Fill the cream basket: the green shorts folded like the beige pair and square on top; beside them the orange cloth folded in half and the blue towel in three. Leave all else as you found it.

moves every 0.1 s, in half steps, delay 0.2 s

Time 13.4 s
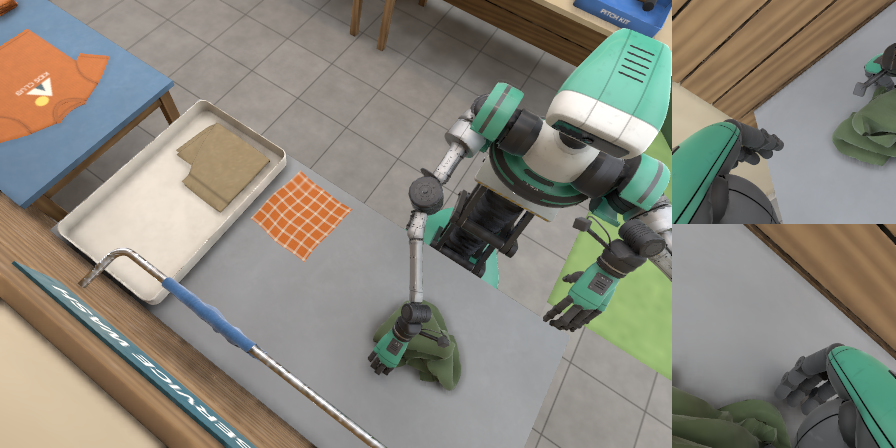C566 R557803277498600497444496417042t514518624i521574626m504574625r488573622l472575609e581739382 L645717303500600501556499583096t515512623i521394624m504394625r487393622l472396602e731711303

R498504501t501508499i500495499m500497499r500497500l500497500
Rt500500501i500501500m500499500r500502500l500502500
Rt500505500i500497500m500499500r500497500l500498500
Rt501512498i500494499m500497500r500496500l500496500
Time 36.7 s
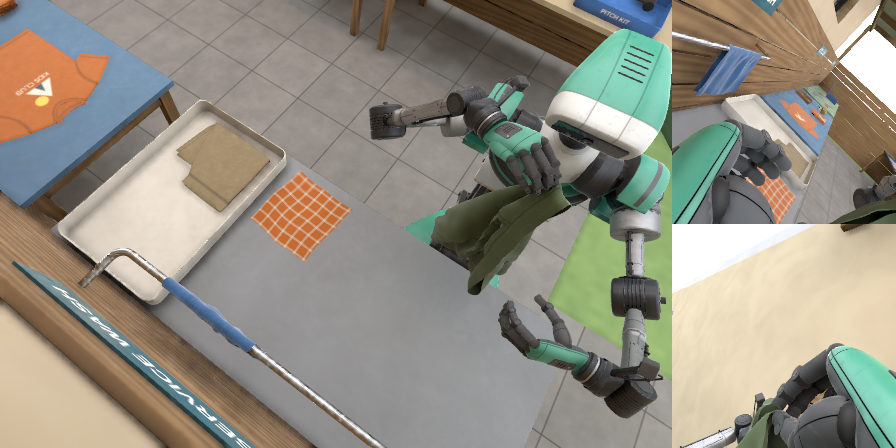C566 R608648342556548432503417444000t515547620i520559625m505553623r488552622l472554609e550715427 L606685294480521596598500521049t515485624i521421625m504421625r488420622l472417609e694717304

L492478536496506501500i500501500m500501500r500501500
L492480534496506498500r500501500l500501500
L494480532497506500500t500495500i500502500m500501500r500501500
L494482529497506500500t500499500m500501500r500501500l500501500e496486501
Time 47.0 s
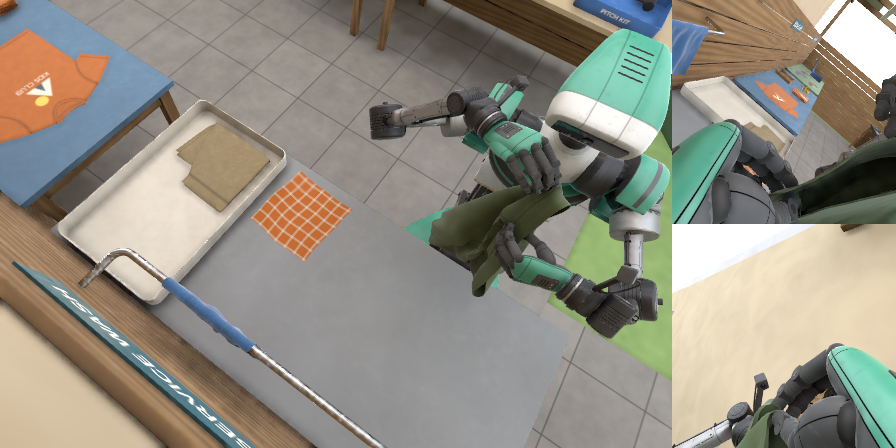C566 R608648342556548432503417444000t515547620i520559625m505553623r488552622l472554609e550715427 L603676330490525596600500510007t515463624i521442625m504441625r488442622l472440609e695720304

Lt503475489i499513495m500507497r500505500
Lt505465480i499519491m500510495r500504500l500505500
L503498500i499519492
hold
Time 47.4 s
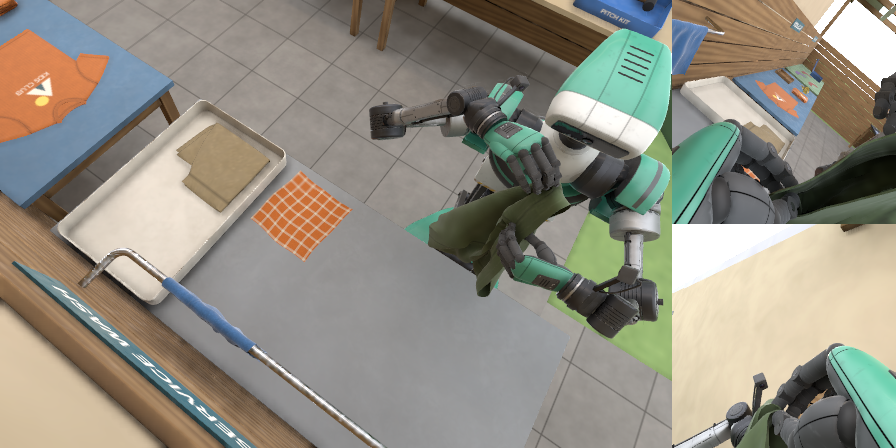C566 R608648342556548432503417444000t515547620i520559625m505553623r488552622l472554609e550715427 L603676330490525596600500510000t515458622i520445624m504445624r488447622l472444609e695720304

Lm501508496r500501500
Lt505470483i496519491m501509496r500502500l500501500
Li496519491
Lt505470483l500501500
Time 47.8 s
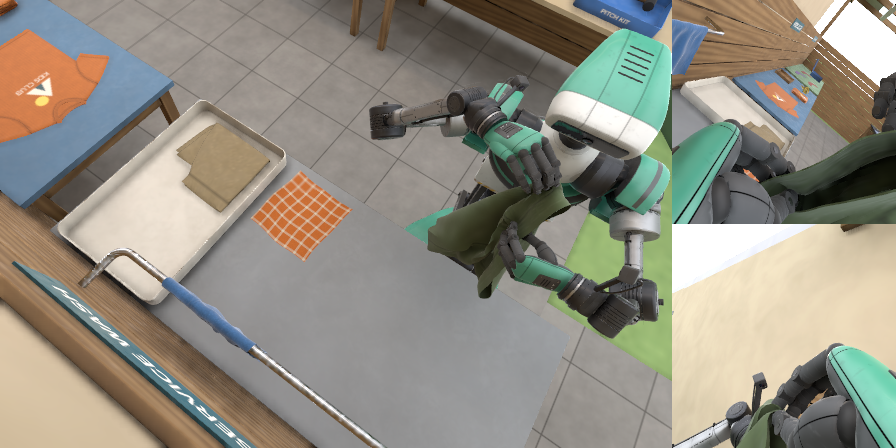C566 R608648342556548432503417444000t515547620i520559625m505553623r488552622l472554609e550715427 L604675330490525596600500510000t515455621i524446625m504446624r488448622l472446609e695720304

Li495519491m501510496r500501500l500501500
Li497521491
Lt506471483i497521490m501511495r500501500l500501500
Li498522490
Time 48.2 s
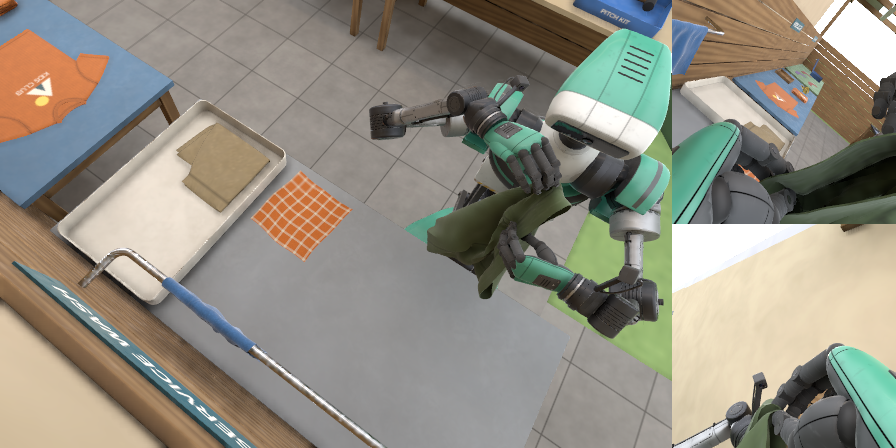C566 R608648342556548432503417444000t515547620i520559625m505553623r488552622l472554609e550715427 L604675330490525596600500510000t514454621i522445625m504445625r488450622l472448609e695720304

Lt506470482m500512494r500501500l501501500
hold
hold
Li499523489
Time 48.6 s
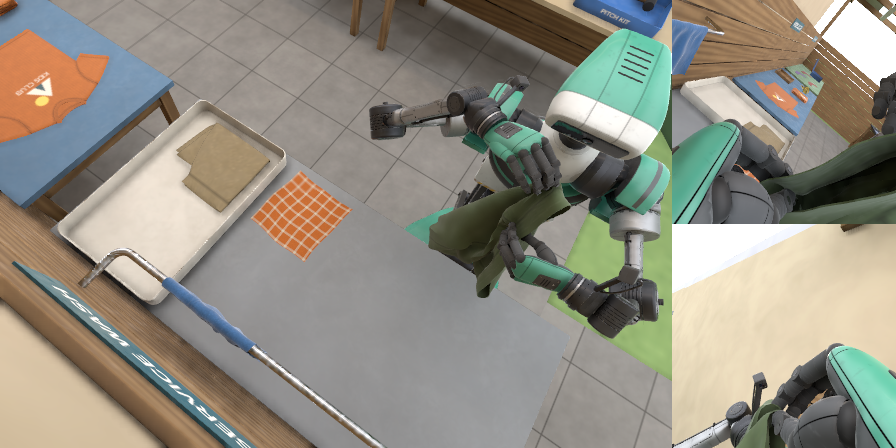C566 R608648342556548432503417444000t515547620i520559625m505553623r488552622l472554609e550715427 L604675330490525596600500510000t513454621i520445626m503445625r488450622l472449609e695720304

hold
hold
Lr500501499
Ll500501500
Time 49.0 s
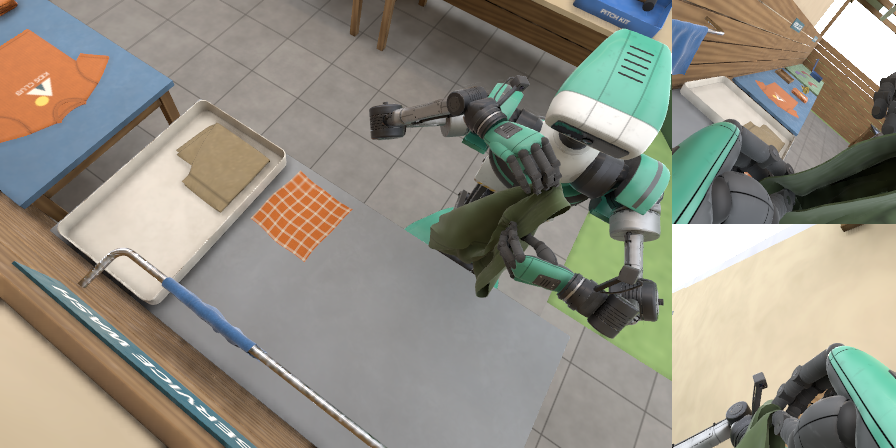C566 R608648342556548432503417444000t515547620i520559625m505553623r488552622l472554609e550715427 L604675330490525596600500510000t513454621i522446625m502445625r488451622l473449609e695720304

Lr500501500
hold
hold
hold
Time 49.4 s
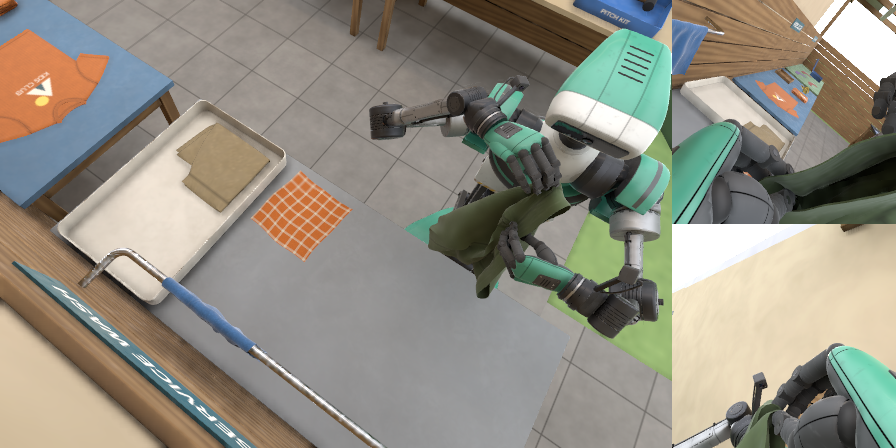C566 R608648342556548432503417444000t515547620i520559625m505553623r488552622l472554609e550715427 L604675330490525596600500510000t513454621i522446625m502445625r488451622l473450609e695720304

hold
hold
hold
hold
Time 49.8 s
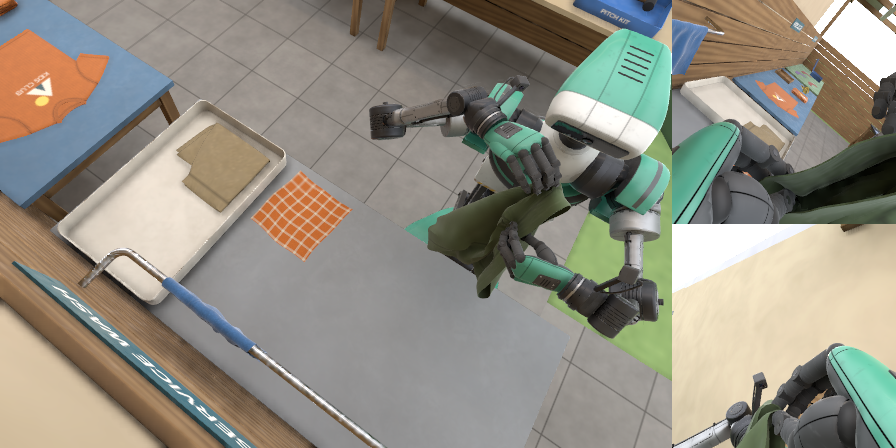C566 R608648342556548432503417444000t515547620i520559625m505553623r488552622l472554609e550715427 L604675330490525596600500510000t513454621i522446625m502445625r488452622l473450609e695720304

hold
R500498500 L500498500497498500500
R499498498500502500500 L499496498
R495500497 L499494496496496501500
R492500494498504501500 L498490491493494501500
R489502491500506503500 L498486489490490501500
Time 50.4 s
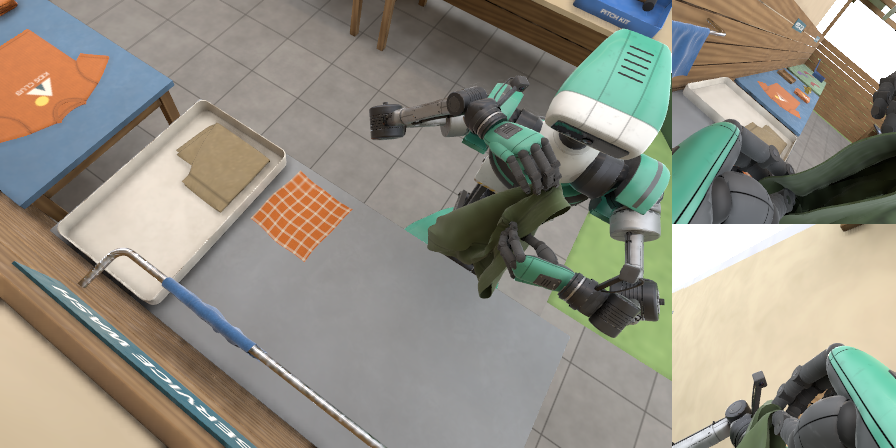C566 R607648342555548432503417444000t515547620i520559625m505553623r488552622l472554609e550715427 L603675329489527596599500511000t513454621i522447625m502445625r488452622l473450609e695719304

R489502491501506502500 L498484486489488502500e510474496
R485502489501508502500 L498482483487488503500e510472496
R484502488501508502500 L497478481484486503500
R481504485500510503500 L496478480483484502500
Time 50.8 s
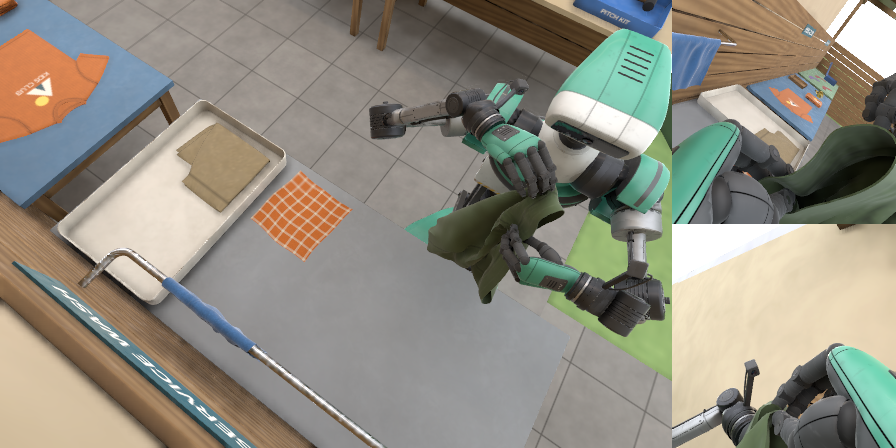C566 R605649340553549430502417444000t515547620i520559625m505553623r488552622l472554609e550715427 L602673327484533593599502517000t513453621i522447625m502445625r488452622l473450609e696716303

R480502483500510503500 L494474478481484503500
R480502483500510503500 L493474477481482503500
R480504480501512504500 L493472477479480503500
R480504480501512504500 L493472474479480503500
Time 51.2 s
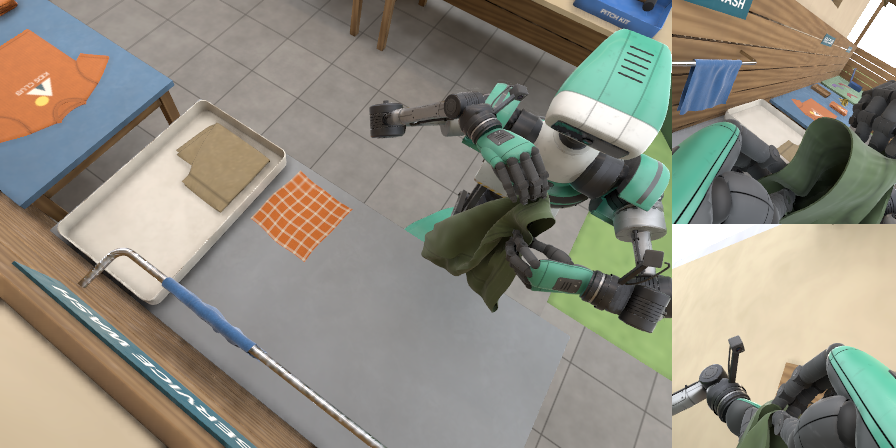C566 R601650337547550427500418443000t515547620i520559625m505553623r488552622l472554609e550714428 L601669322473543586596507526000t513453621i522447625m502445625r488452622l473450609e698709303

R477504480503512503500 L495470473477480504500
R476504479501512502500 L493470474477480504500
R476504479500512503500 L493470474477478504500
R476504479501512504500 L492470475477478504500
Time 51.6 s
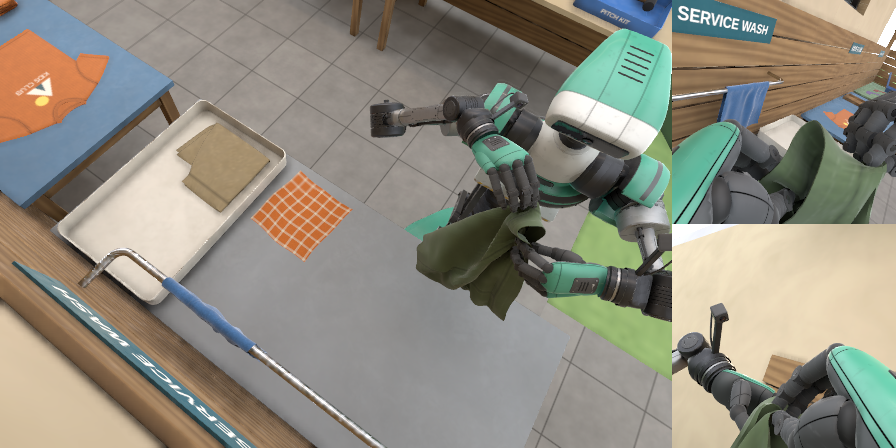C566 R596651333540552424497418443000t515547620i520559625m505553623r488552622l472554609e550713427 L599664316461555574591514538000t513453621i522446625m502445625r488452622l473450609e699702304

R476506479501514504500t505526485 L492470475477478504500
R476506479501514504500 L492472475477480504500
R476504481500512503500 L492472475479480503500
R477504480500512503500i500476490m500494497 L493472477479480503500
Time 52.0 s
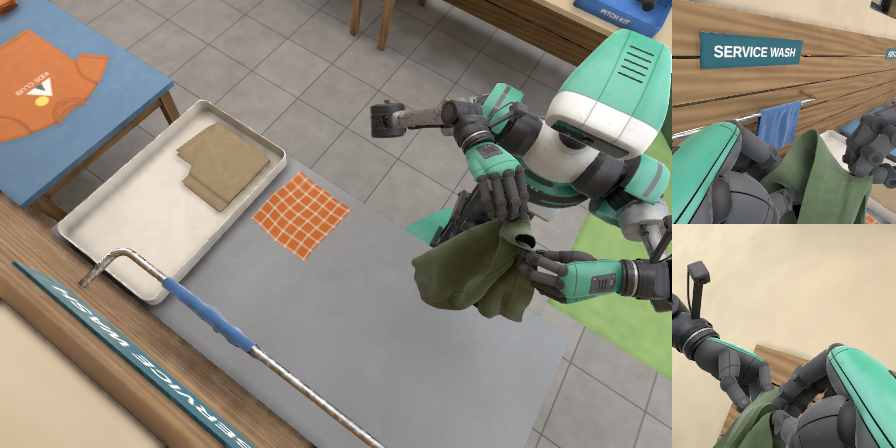C566 R590652328531553421494419442000t515547620i520559625m505553623r488552622l472554609e551713426 L597658310449565557584524548000t513453621i522447625m502445625r488452622l473450609e700696305

R477504480501512504500t505526484r500499500 L493474477479480503500
R479504482503512503500t505527484l500499500 L493476477480482504500
R480502483501510502500m500493497 L494476478480482504500
R483504483500510503500i502475490 L494478481481484503500
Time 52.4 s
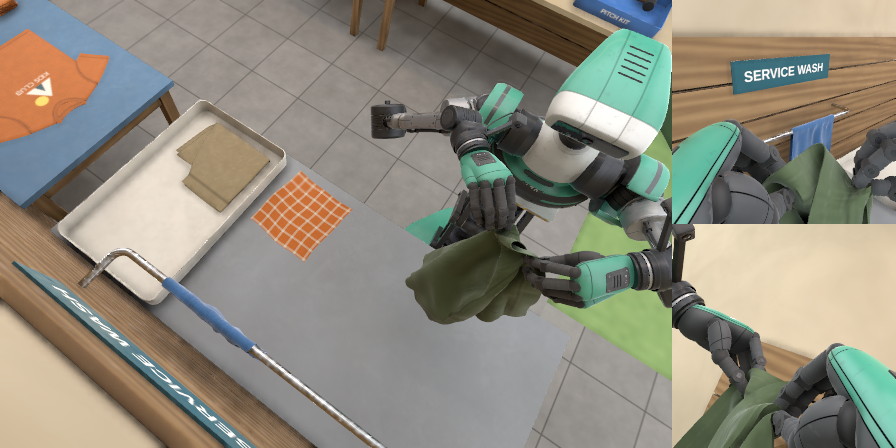C566 R585654323523555419491419442000t514547620i518559626m504553623r488552622l472554609e551712425 L594653303441571538576534555000t513453621i522446625m502445625r488452622l473450609e700690307

R484504485500508503500 L494480484484484503500
R487502488500508503500t506527484i501474489r500499500l500499500 L495482486487486503500e504478507
R488500489501508502500t506527484m501495498r500498500 L497484487489488502500
R489502491501506502500 L498486489489490502500
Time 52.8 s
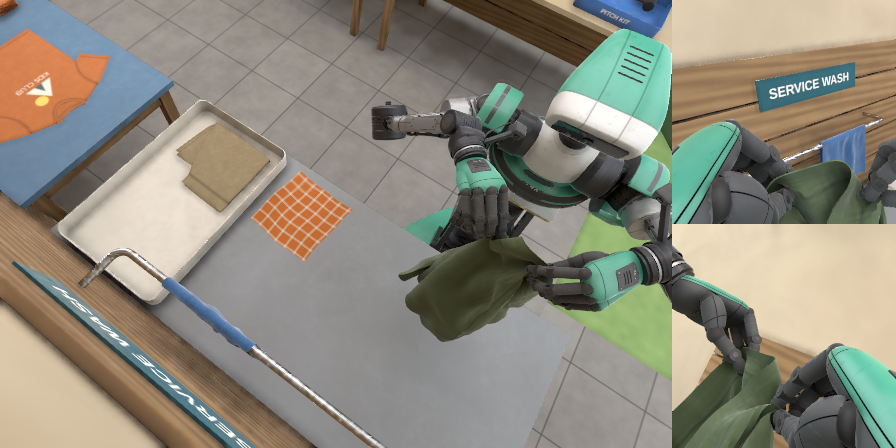C566 R580655319516556418488419443000t514549620i523559626m504550622r488551622l472553609e551711423 L592648298435573520568544559000t513453621i522446625m502445625r488452622l473450609e700685309

R492500494501504502500i498474488l501499500 L498488491491492502500
R493500495 L498492494493494501500
R496498498498502501500 L499494496
R500500500
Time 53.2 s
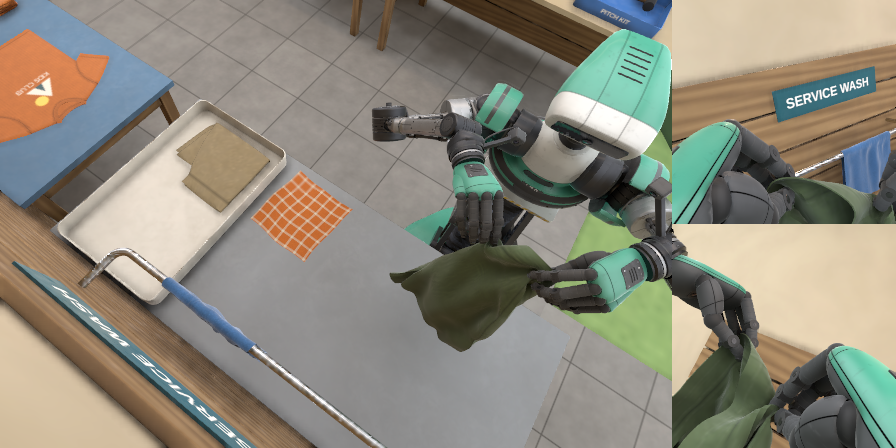C566 R578655317512557418487419442000t514550620i522559626m504550623r488549622l472552609e551711422 L592646295433574510563549560000t513453621i522446625m502445625r488452622l473450609e700683310

hold
hold
hold
hold
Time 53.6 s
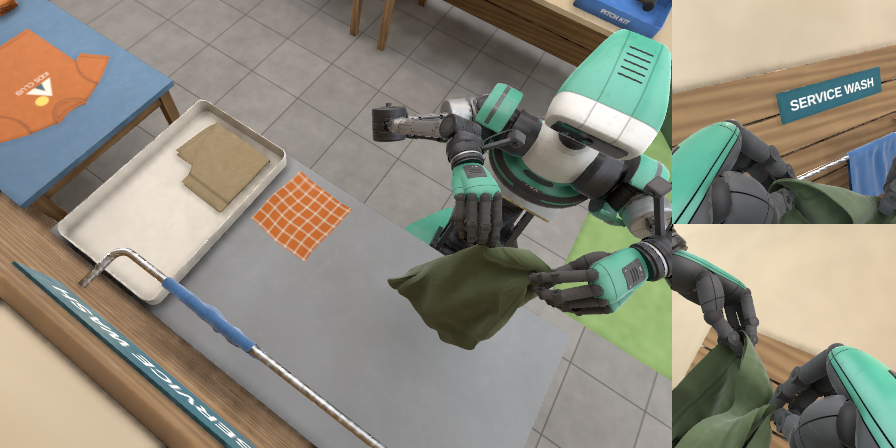C566 R577656317511556418487419443000t514550620i522559626m504550623r488549622l473551609e551711423 L591646295433574509563550560000t513453621i522446625m502445625r488452622l473450609e700683310

hold
hold
hold
hold
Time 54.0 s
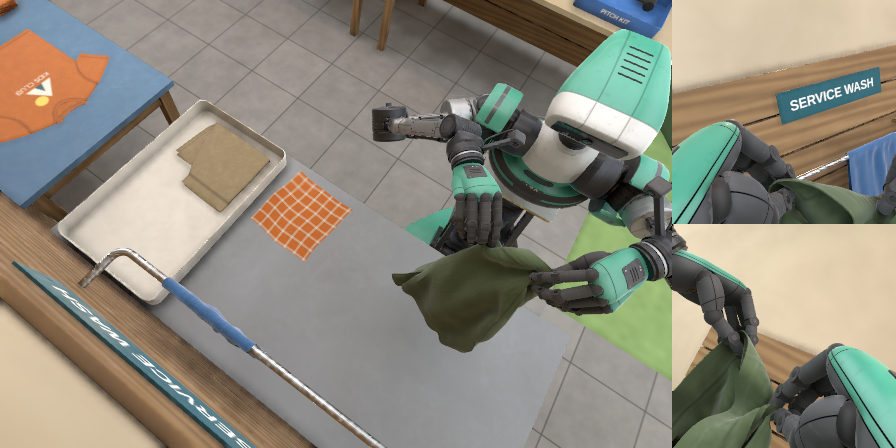C566 R577656317511556418487419443000t514550620i522559626m504550623r488549622l473551609e551711423 L591646295433574509563550560000t513453621i522446625m502445625r488452622l473450609e700683310

hold
hold
hold
hold
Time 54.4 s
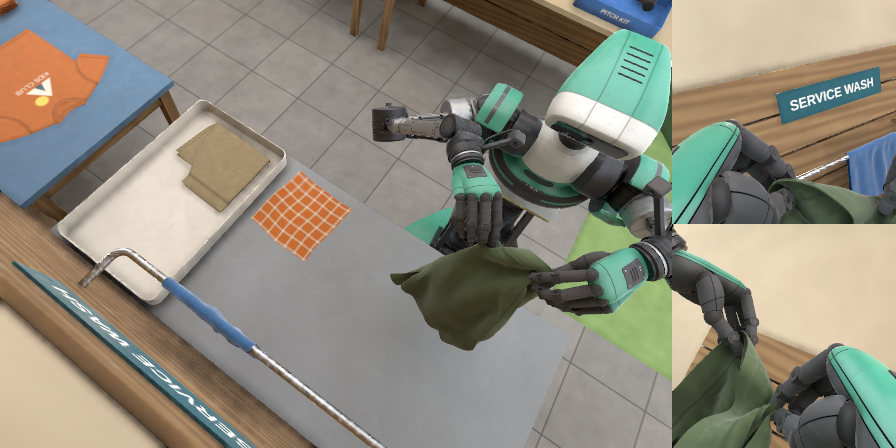C566 R577656317511556418487419443000t514550620i522559626m504550623r488549622l473551609e551711423 L591646295433574509563550560000t513453621i522446625m502445625r488452622l473450609e700683310

hold
hold
hold
hold
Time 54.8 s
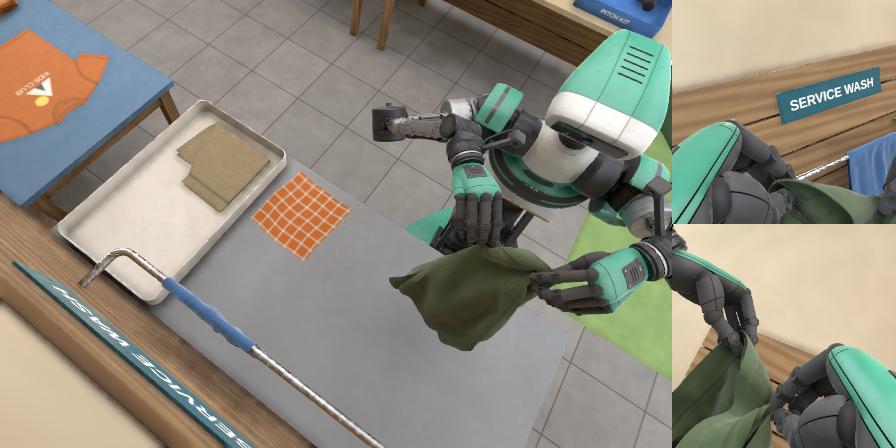C566 R577656317511556418487419443000t514550620i522559626m504550623r488549622l473551609e551711423 L591646295433574509563550560000t513453621i522446625m502445625r488452622l473450609e700683310

hold
hold
hold
hold
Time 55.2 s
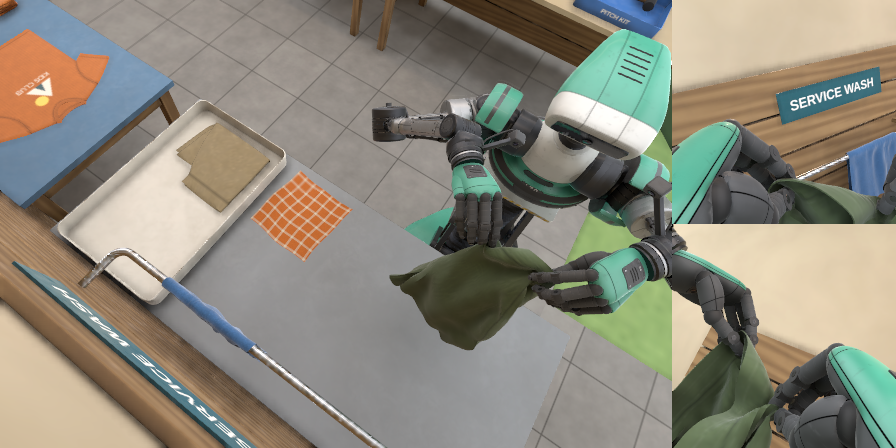C566 R577656317511556418487419443000t514550620i522559626m504550623r488549622l473551609e551711423 L591646295433574509563550560000t513453621i522446625m502445625r488452622l473450609e700683310

hold
hold
hold
hold
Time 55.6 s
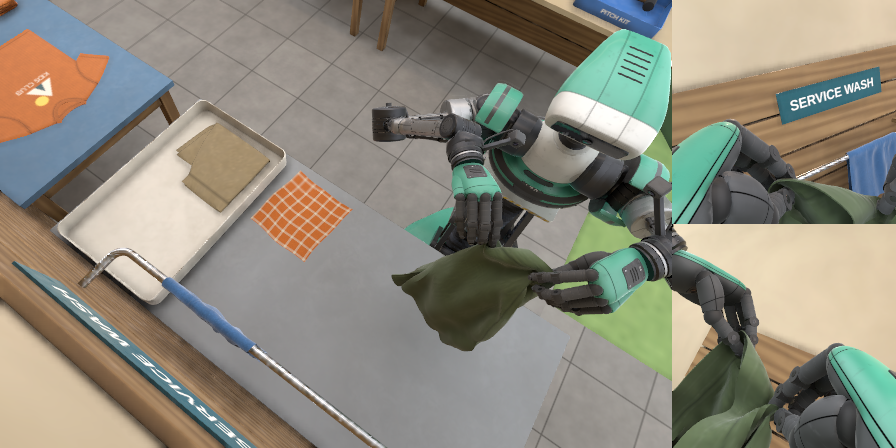C566 R577656317511556418487419443000t514550620i522559626m504550623r488549622l473551609e551711423 L591646295433574509563550560000t513453621i522446625m502445625r488452622l473450609e700683310

hold
hold
hold
hold
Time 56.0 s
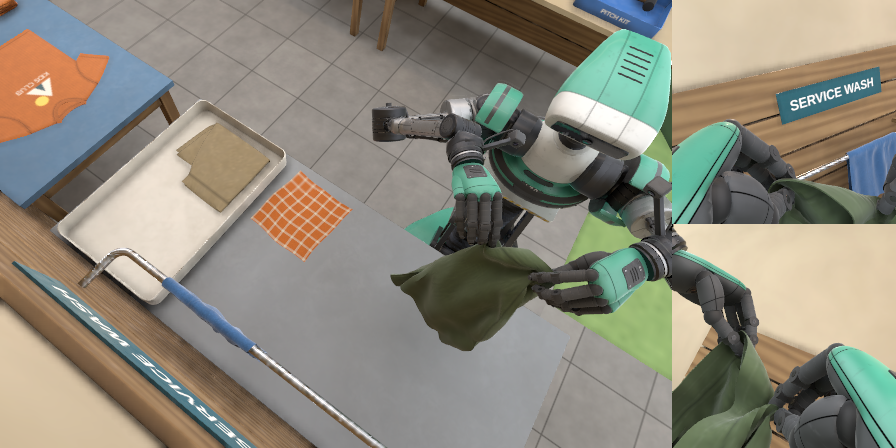C566 R577656317511556418487419443000t514550620i522559626m504550623r488549622l473551609e551711423 L591646295433574509563550560000t513453621i522446625m502445625r488452622l473450609e700683310

hold
hold
hold
hold
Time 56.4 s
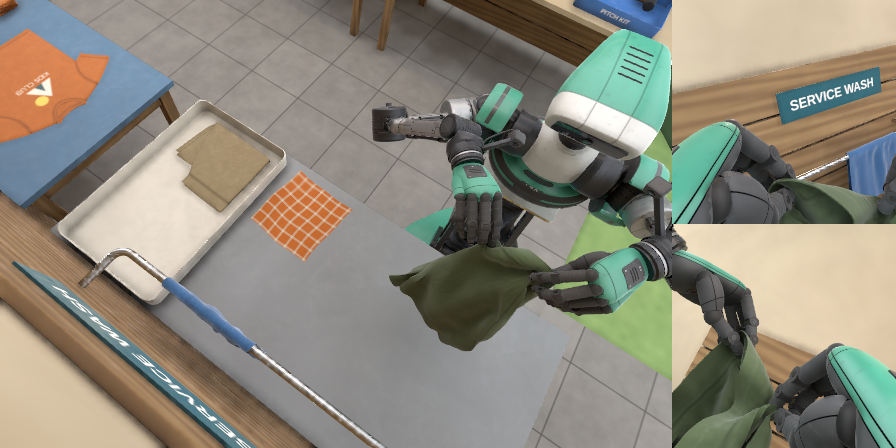C566 R577656317511556418487419443000t514550620i522559626m504550623r488549622l473551609e551711423 L591646295433574509563550560000t513453621i522446625m502445625r488452622l473450609e700683310

hold
hold
hold
hold
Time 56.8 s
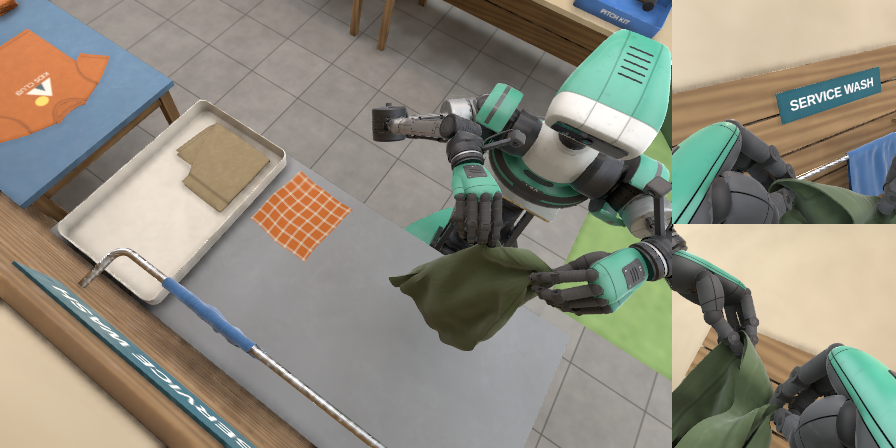C566 R577656317511556418487419443000t514550620i522559626m504550623r488549622l473551609e551711423 L591646295433574509563550560000t513453621i522446625m502445625r488452622l473450609e700683310

hold
hold
hold
hold
hold
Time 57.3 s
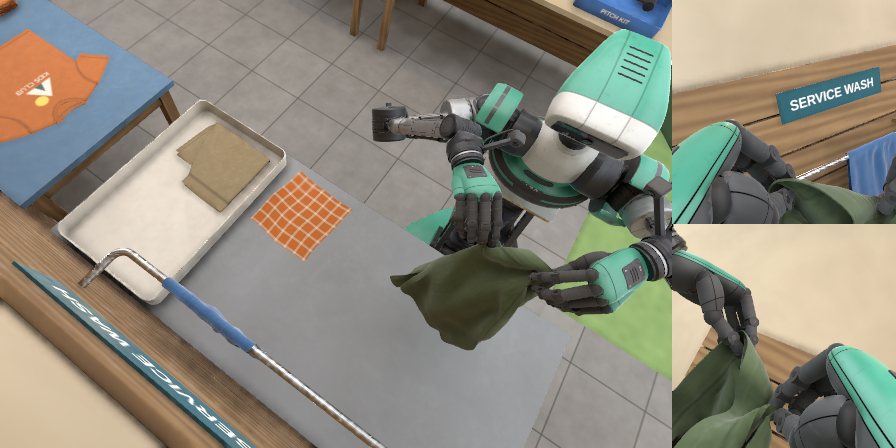C566 R577656317511556418487419443000t514550620i522559626m504550623r488549622l473551609e551711423 L591646295433574509563550560000t513453621i522446625m502445625r488452622l473450609e700683310

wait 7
Rt506525485i497474489
Rt504516492i498480492m500498499r500502500l499502500
Rt502499501i498491497m500504501r500506500l499506500
Rt501488504i498498499m500507502r500508500
Rt501486504m500507502l500506500
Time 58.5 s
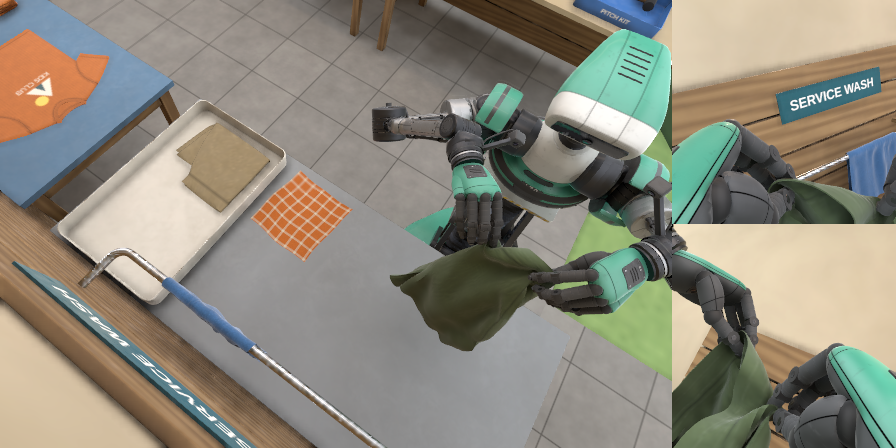C566 R577656317511556418487419443000t514549621i523559627m504551623r488552622l472554609e551711423 L591646295433574509563550560000t513453621i522446625m502445625r488452622l473450609e700683310

Rt501487503i499499498
Ri499502499m500503500r500503500l501504500
R500498500i500504500m500504500r500504500l500504500
R501498502t500499500i500504501l500504500
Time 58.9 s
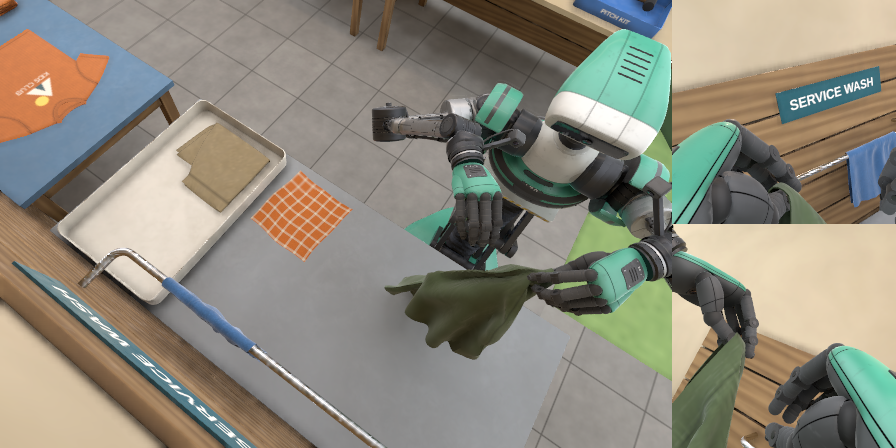C566 R577656317511556418487419443009t515534625i521557625m504558625r488558622l472560609e551711423 L591646295433574509563550560000t513453621i522447625m502445625r488452622l473450609e700683310

R500498503t500497499i500505500m500505500r500505500l500505500
R501498504t500498499i500503500m500502500r500503500l500503500
R500498506t500494500i500506500m500506500r500506500l500506500
R500498506t500497500i500503500m500503500r500503500l500503500
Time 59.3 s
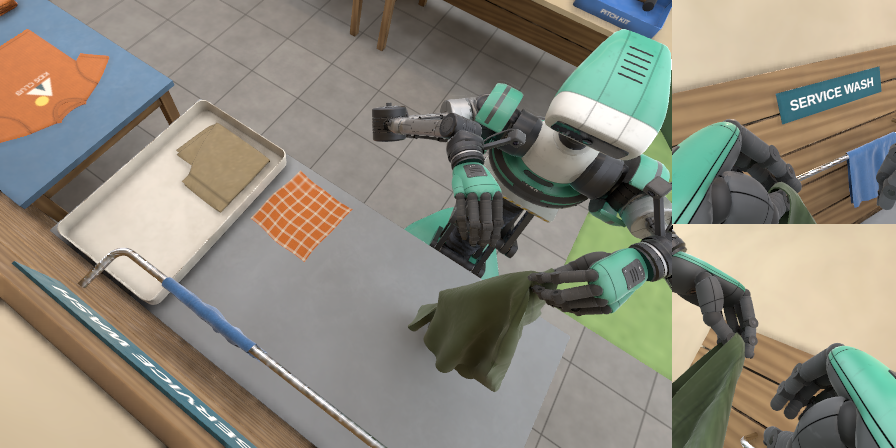C566 R577655317511556418487419443016t515532624i521562625m504563625r488563622l472565609e551711423 L591646295433574509563550560000t513453621i522447625m502445625r488452622l473450609e700683310

R496498511t500494500i500506500m500506500r500506500l500506500
R492498521500500497500t500497500i500503500m500502500r500503500l500502500
R485500534499500496500t500494500i500506500m500505500r500505500l500505500
R480500544499498493500t500497500i500503500m500503500r500503500l500503500
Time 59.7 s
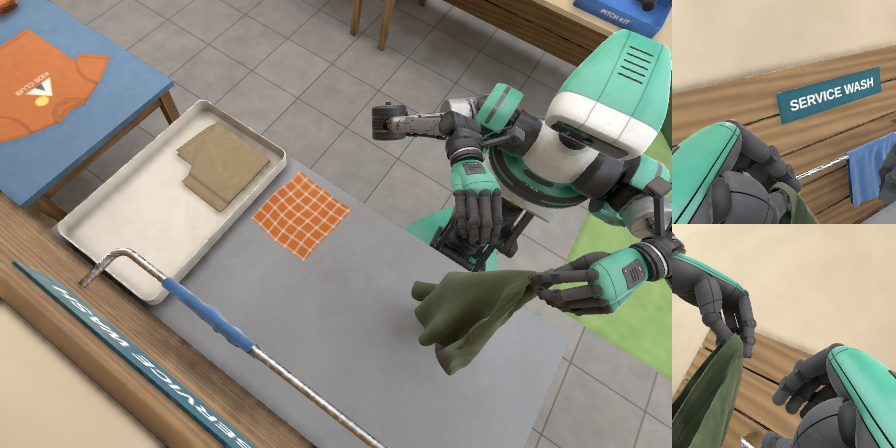C566 R577655319512556418487419443027t515526624i521568625m504568625r488569622l472571609e551711424 L591646295433574509563550560000t513453621i522447625m502445625r488452622l473450609e700683310

R477500552498498491500t500494500i500505500m500506500r500505500l500506500
R475500556498498491500t500497500i500502500m500503500r500503500l500503500
R474502555498496491500t500494500i500505500m500505500r500505500l500505500 L501498502499498498500
R475502554498496491500t500497500i500503500m500503500r500503500l500503500 L500498503499496498500
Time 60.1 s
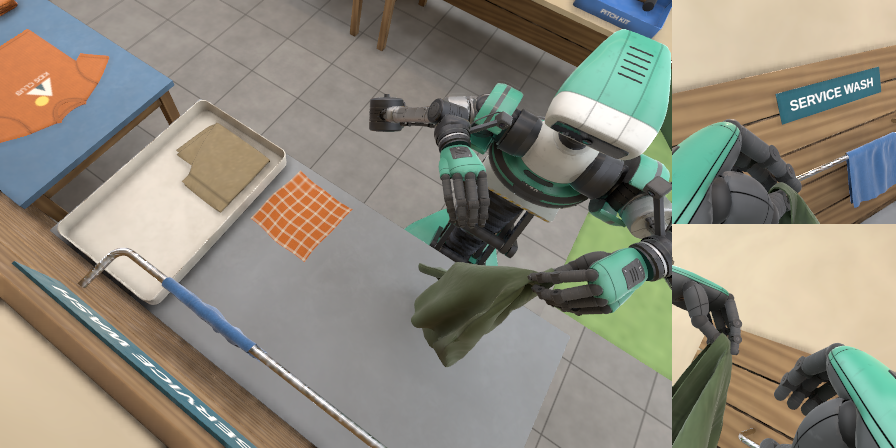C566 R572655328515554417483419444038t515521624i521573625m504574625r488574622l472576609e550713432 L591646295433574509563550560000t513453621i522447625m502445625r488452622l473450609e700683310

R477500547498496489500t500494500i500506500m500505500r500505500l500505500 L498496501496494498500
R482502540498498489500t500497500i500502500m500502500r500502500l500502500 L498496501495492497500
R485506529499500487500t500497500i500503500m500503500r500503500l500503500 L497496503495490497500
R489510523502502487500t500498500i500502500r500502500 L495496504493488495500
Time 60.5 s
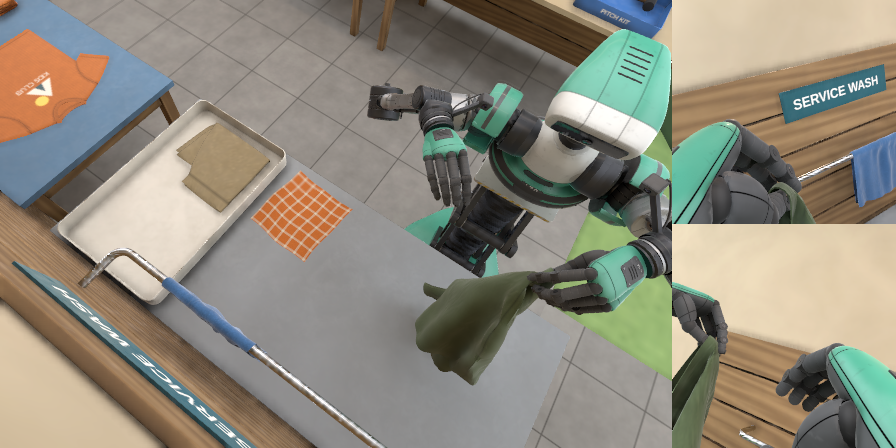C566 R568655339521551417478419445048t515515624i521579625m504579625r488579622l472581609e550715444 L591646295434575505561550561000t513453621i522447625m502445625r488452622l473450609e700683310

R490518522502504485500 L496496501492486494500
R490524522503504482500m500501500r500501500l500501500 L494496500492484494500
R487534522504504480500r500501500 L494494502491482492500
R490540522504504480500t500499500i500501500m500501500 L494494502491480492500
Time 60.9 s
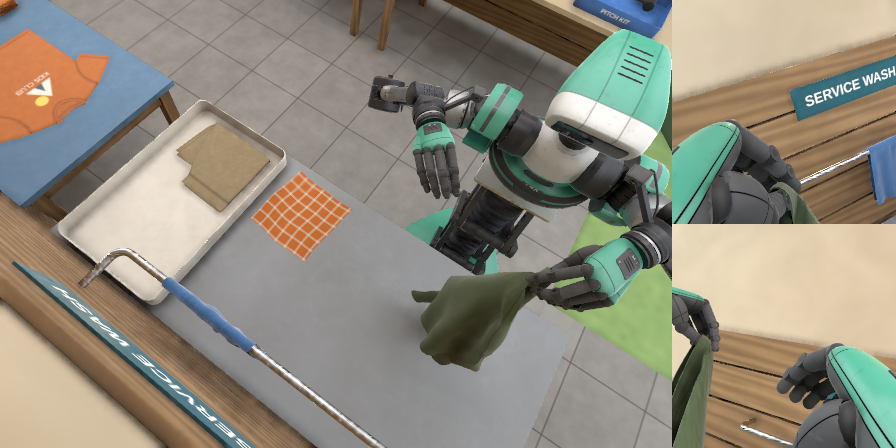C566 R565659344525549417467423445053t515513624i521581625m504581625r488581622l472583609e553716456 L590645294437577494557551564000t513452621i522446625m502445625r488452622l473450609e698679313

R490546522504506478500 L494494502488478492500
R492552521504506475500r500501500l501501500 L491496502488478492500
R490556519504506475500 L491494502488478492500
R490560519504508475500t501499500i500501500m500501500 L491496502489478491500
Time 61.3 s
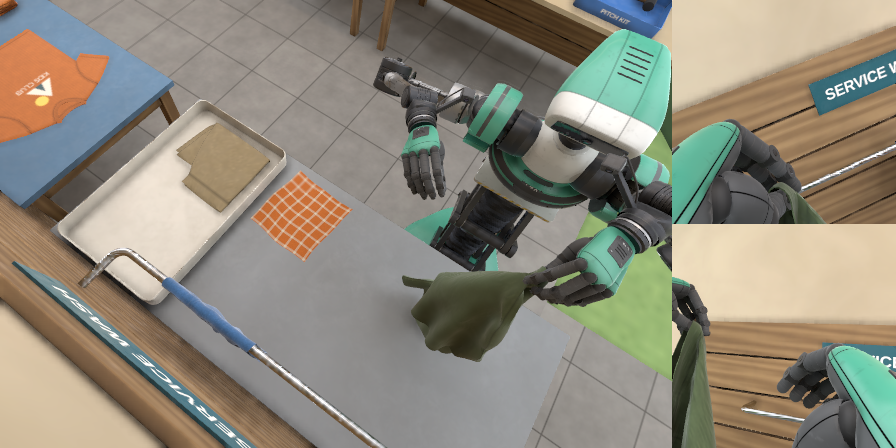C566 R563669348530547417453431445054t514512624i521581625m504581625r487582622l472584609e559711472 L588645294443580479550554568000t513452621i522446625m502445625r488452622l473450609e695674317

R490564519506508473500 L493496501488478489500
R492568518505506472500t500499500r500501500l500501500 L490496501486476491500
R492570518505506472500t500499500 L490496501486476491500
R490572516505508472500i500501500m500501500 L489496502486478491500
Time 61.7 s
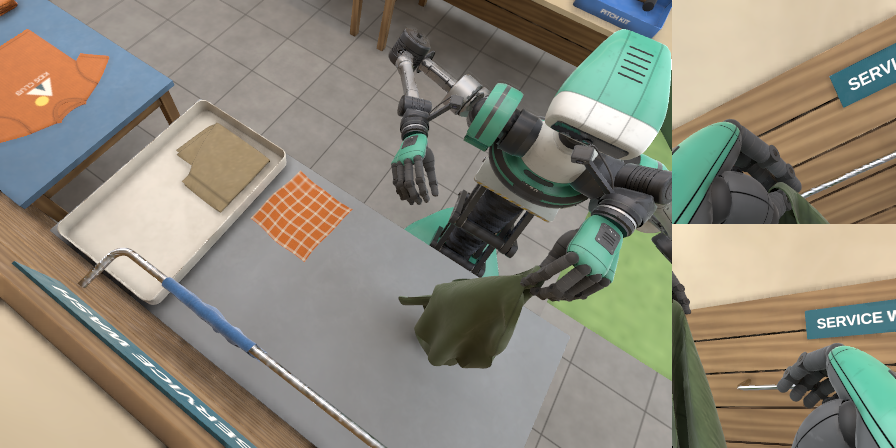C566 R561682352534543416438443446056t515512624i521582625m504582625r487583622l473585609e570701485 L587644293454580463542557571000t513452621i522446625m502445625r488452622l473450609e690670322

R492572515505508472500 L489496502489478491500
R493574514506506473500t500499500r500501500 L491496502489478491500
R496572514506506473500 L493498501489480491500
R495572512506506473500t500499500i500501500m500501500l500501500 L490498501488480492500
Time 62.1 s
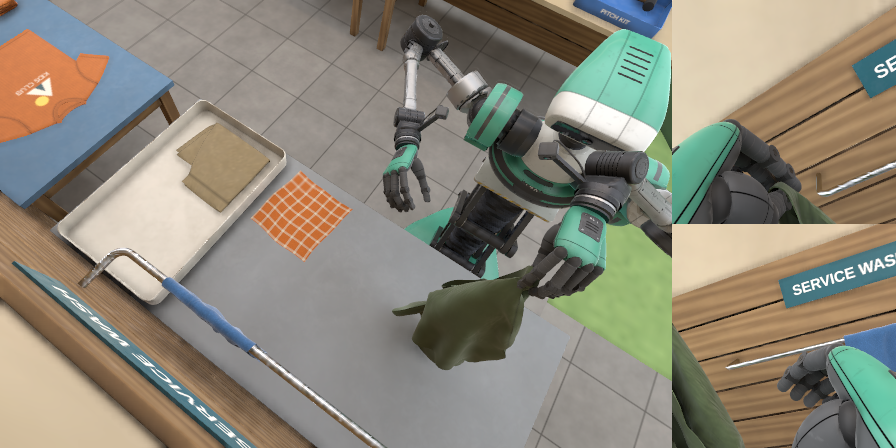C566 R560697355538538416425459448057t515511624i521583625m504583625r487583622l473586609e577697490 L585644293466579450535560572000t513452621i522446625m502445625r488452622l473450609e683667329

R495570512504508475500 L490498501489482494500
R495568512504506475500t500499500r500501500 L493498501491484492500
R495564512504506478500 L494498500492486494500
R495560510504506478500 L494498500492486494500
